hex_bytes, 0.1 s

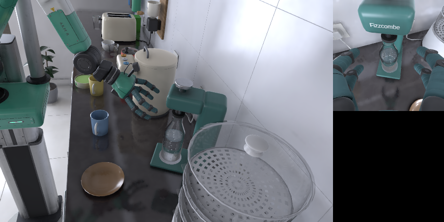R 7 476 700, 84 54 -2, -3 0 -100, 104, tips 18 -60 147, 18 60 147, -18 60 147, -18 -60 147. Camera 1622, 7 58 81, 99 -12 0

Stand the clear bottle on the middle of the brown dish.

7087FE8968008008002CC800800800800800800800800800800800800
